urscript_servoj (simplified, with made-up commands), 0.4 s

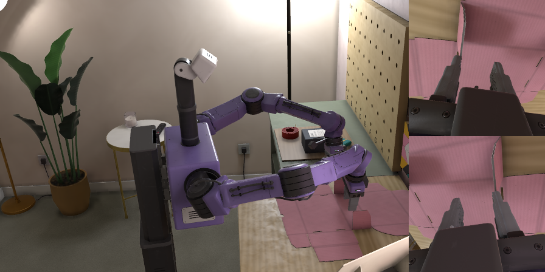R joints 114 29 59 80 -33 -78 65, 587 -117 102, 2 25 -97, -8 -97 -25, 44. L joints 108 21 65 69 -31 -84 58, 603 76 102, -1 -25 -97, -8 -97 25, 44. Torso joints 663. Base. Camera -7 -1486 1063, 7 90 -42, 99 -11 -8
right: servoj([1.9867, 0.5123, 1.0282, 1.3916, -0.5770, -1.3630, 1.1372])
right: rq_move(134)
left: servoj([1.8879, 0.3733, 1.1271, 1.2018, -0.5426, -1.4710, 1.0194])
left: rq_move(134)
set_torso([0.663])
set_base([0.000, 0.000, 0.0000])

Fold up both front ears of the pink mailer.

right: servoj([2.2707, 0.7989, 0.8820, 1.9849, -0.7331, -1.3637, 1.4062])
left: servoj([2.1434, 0.7269, 0.9995, 1.8483, -0.7052, -1.4340, 1.2493])
set_base([0.000, 0.000, 0.0003])
